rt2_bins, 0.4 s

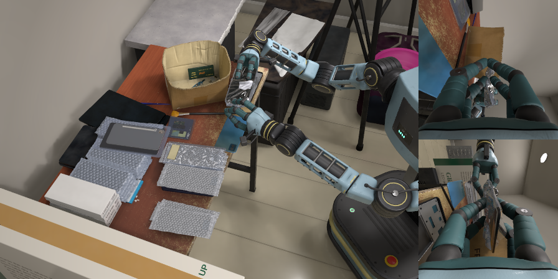R 473 -430 95, 62 78 9, -5 -7 100, 3, tips 19 -5 131, 19 14 133, -19 11 133, -19 -8 131. L 564 -327 94, 38 -92 -7, 9 -4 100, 0, tips 19 4 132, 19 -7 133, -19 -6 133, -19 10 133. Camera 990 575 1127, -23 -61 -76, -91 41 -5

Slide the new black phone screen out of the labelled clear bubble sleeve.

0 128 128 128 128 128 128 255 128 128 128 128 128 128 128 128 128 128 128 128 128 128 128 128 128 128 255 128 128 128 128 128 128 128 128 128 128 128 128
